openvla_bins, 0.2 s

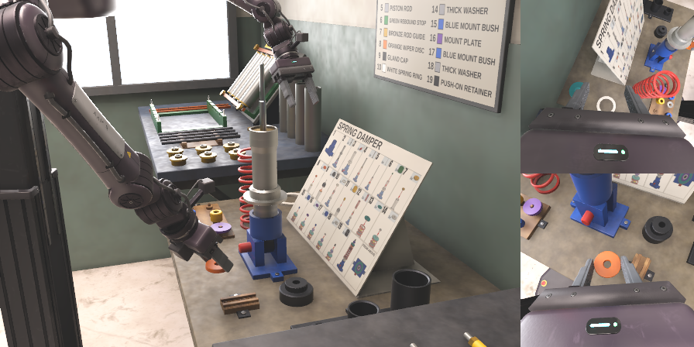R -88 174 1083, 44 60 66, 72 20 -66, 50. L 117 -197 1465, 32 92 -23, -86 18 -48, 66. Base. Camera 575, -3 -95 -31

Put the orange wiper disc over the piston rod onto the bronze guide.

146 101 112 127 124 127 89 128 128 128 128 128 128 153 128 128 128
